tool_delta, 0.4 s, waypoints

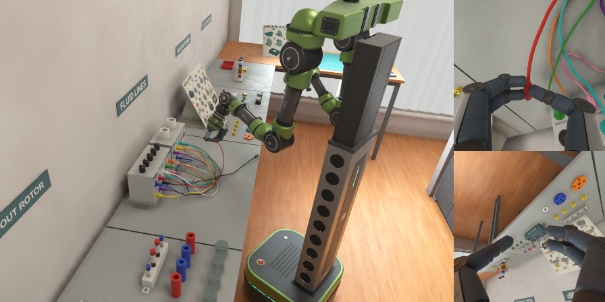R 423 808 1950, -40 88 26, -76 -16 -63, 47, tips 0 -33 130, 12 32 131, -12 31 130. L -2 948 1595, -1 99 14, -78 7 -62, 2, tips 0 8 125, 12 -12 130, -12 -12 130. Base. Camera 1895, 4 53 85, 100 -7 0

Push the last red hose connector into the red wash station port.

R500500500500500500501t500499500i500500500m500500500 L450577496499495431498t500482487i500517489m500519489 B500500500
